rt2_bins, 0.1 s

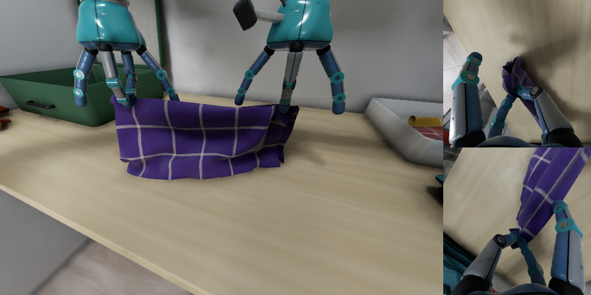R 426 -78 929, -11 1 -99, 96 -27 -11, 0, tips 0 -4 124, 75 0 122, 0 7 123, -76 0 122. L 427 184 928, -11 0 -99, 97 21 -11, 0, tips 0 3 122, 75 0 122, 0 -8 121, -76 0 122. Base. Head 4 34. Camera 166 6 1014, 83 6 -56, 7 -100 0

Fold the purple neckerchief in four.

0 134 128 123 128 132 132 255 128 128 128 128 128 128 128 128 128 128 128 128 134 128 123 127 131 126 255 128 128 128 128 128 128 128 128 128 128 128 128 128 128 128 128 128
